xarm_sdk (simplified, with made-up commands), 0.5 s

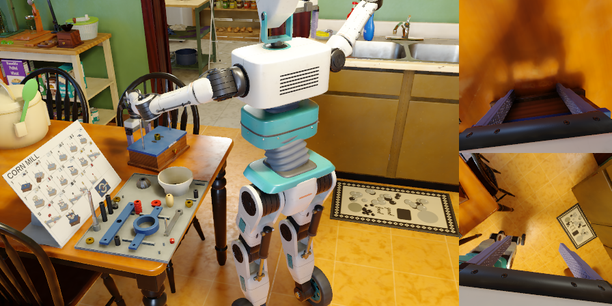R 366 -354 1215, 0 0 -100, 0 -100 0, 128. L 565 385 777, -1 -1 -100, 53 -85 0, 110. Base. Camera -1163 915 1732, 76 -43 -49, -51 -86 -3
right.set_servo_cartesian([365.5, -354.2, 1214.9, 179.9, 0.1, -0.1])
right.set_gripper_position(850)
left.set_servo_cartesian([565.1, 384.9, 777.1, 179.8, 0.6, 32.2])
left.set_gripper_position(733)
base.move(0.0, 0.0, 0.0)

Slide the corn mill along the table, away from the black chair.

right.set_servo_cartesian([364.2, -355.1, 1215.1, 180.0, 0.0, -0.1])
left.set_servo_cartesian([546.9, 370.9, 774.2, 180.0, 3.1, 32.7])
